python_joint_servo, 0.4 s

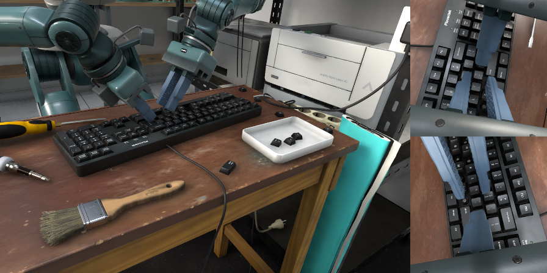R joints 48 40 -60 98 -97 68 -45, 455 -84 36, 1 57 -82, 100 -1 0, 0. L joints 68 25 -86 92 -94 55 -30, 456 -38 53, 0 -56 -83, -100 1 -1, 22. Torso joints 294. Base. Camera 921 -359 289, -64 60 -49, 65 75 7
right.servo_j([0.830, 0.695, -1.047, 1.704, -1.697, 1.184, -0.789])
right.gripper.move(0.000)
left.servo_j([1.195, 0.444, -1.494, 1.604, -1.641, 0.958, -0.525])
left.gripper.move(0.022)
torso.move(0.294)
base.move(0.000, 0.000, 0.000)

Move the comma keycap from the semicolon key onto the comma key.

right.servo_j([0.810, 0.683, -1.060, 1.671, -1.709, 1.163, -0.814])
left.servo_j([1.190, 0.434, -1.494, 1.586, -1.640, 0.953, -0.535])
torso.move(0.293)
